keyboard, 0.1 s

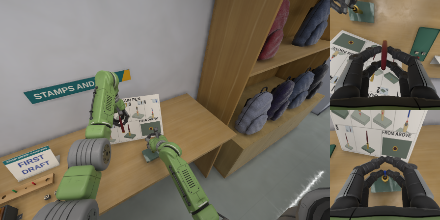R -75 647 496, -39 55 74, 89 0 46, 0, tips 18 -6 146, 18 7 146, -18 9 146, -18 -10 146. L -245 541 521, 0 100 0, -83 0 -56, 8, tips 18 11 146, 18 -14 146, -18 -6 146, -18 4 146. Base. Camera 803, 0 66 75, 100 0 0

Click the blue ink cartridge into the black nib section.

R> f1 L> x8
